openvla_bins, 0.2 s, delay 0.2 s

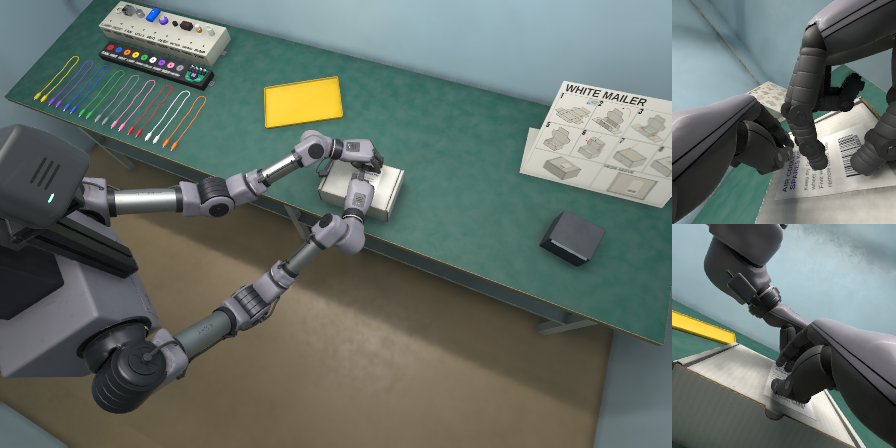R 61 -122 1129, 9 -33 94, 23 -91 -34, 18, tips 15 30 124, 22 63 125, 5 63 125, -11 40 66, -27 37 60. L 128 -173 1148, 58 34 74, -81 16 57, 0, tips 15 -43 122, 21 -53 126, 5 -50 125, -11 -41 61, -27 -38 55. Base. Camera 1109, -10 -38 -92

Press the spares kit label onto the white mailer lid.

138 133 129 128 128 128 48 128 127 128 128 128 128 128 128 128 128 128 128 128 128 128 128 129 131 128 128 128 0 130 118 124 128 133 125 128 133 125 128 128 128 128 128 128 128 128 128
